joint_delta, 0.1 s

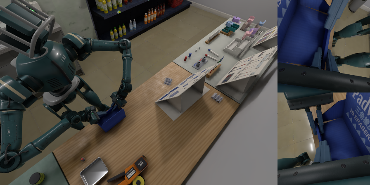R joints 62 48 -87 127 -130 42 20, 382 -14 49, 30 67 -68, 91 -40 0, 0. L joints 84 38 -106 97 -57 56 -63, 397 53 22, -30 -55 -78, -94 31 15, 13. Torso joints 391. Base. Camera 792 -231 866, -29 49 -82, 87 50 -2

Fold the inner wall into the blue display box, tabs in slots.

R499496485492492499505504 L500500502497506505497497
